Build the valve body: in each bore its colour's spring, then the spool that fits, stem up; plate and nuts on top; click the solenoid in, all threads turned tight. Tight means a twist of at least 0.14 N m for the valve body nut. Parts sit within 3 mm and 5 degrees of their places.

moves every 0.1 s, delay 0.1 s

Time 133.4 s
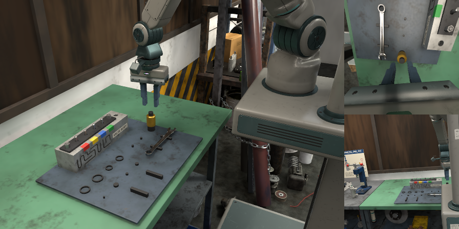C528 R483611475500600500404500529028e532484448

hold
hold
R501506501
R501511501
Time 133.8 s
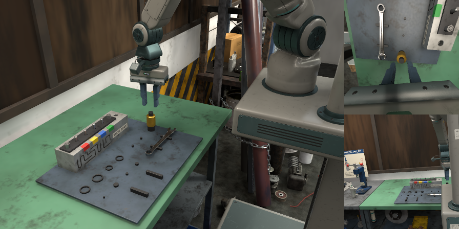C528 R483611475500600500404500529028e532484448

R500516501
R500519500
R501517501
R501513501
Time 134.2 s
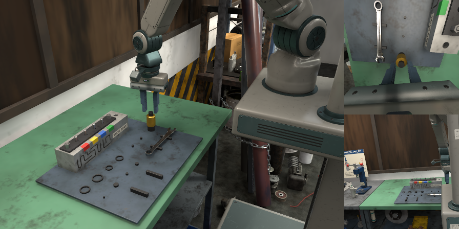C528 R482617475500600500404500529028e528487449

hold
hold
R501501501
hold
R501501501499500500472
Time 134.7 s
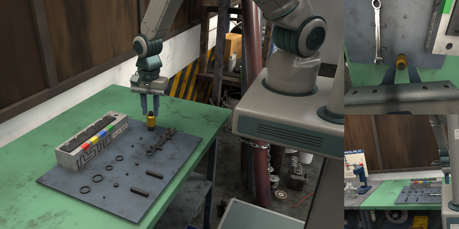C528 R482619475500600500404500529028e526489449

hold
R501501502500500500500
hold
R501500501
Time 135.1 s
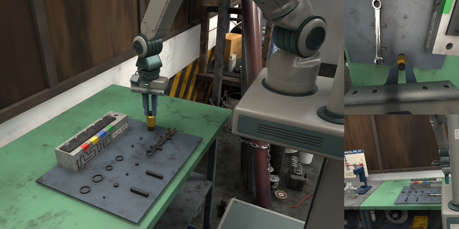C528 R482619475500600500404500529015e526489449

R501492501
R499482501500497500500
R491471500500485500500
R481465500500472500500e512492492
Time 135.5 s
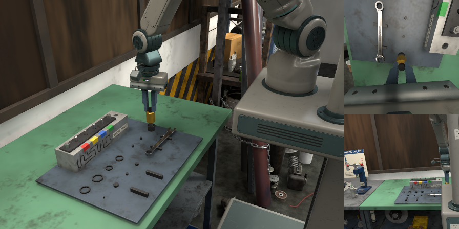C528 R482614475500600500403500525015e528487449

R473470500499462500500e504498497
R469480500499455500500e495504503
R467488499499452500500
R467493499500452500500
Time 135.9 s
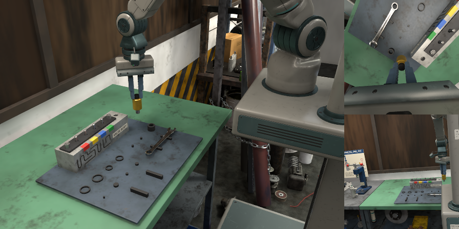C528 R470603474500600500406500467015e531484452

R468497499500454500500
R471500499499458500500
R479505500499468500500
R487507500499479501500
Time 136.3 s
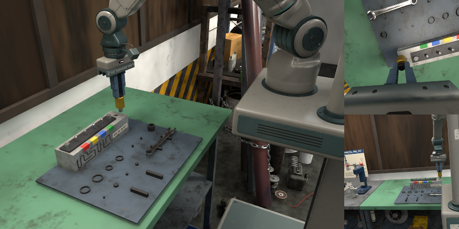C528 R457601473501600500444500417015e525487458

R495505500500490501500
R499502501
hold
hold
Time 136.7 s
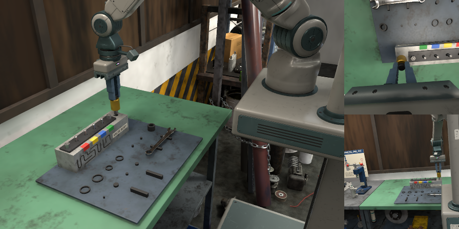C528 R454603473500600500456500410015e523489460

R500502501
R500504502
R500506502
R500506502
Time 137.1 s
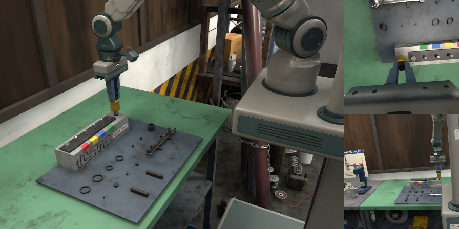C528 R454605473500600500455500411015e522490461

R500508501
R501511501
R501513501
R502514501
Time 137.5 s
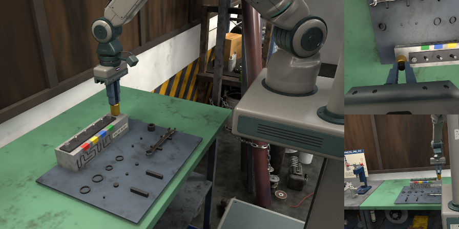C528 R454609473500600500455500411015e520492461

R502516501
R502521501
R501521501
R501521501
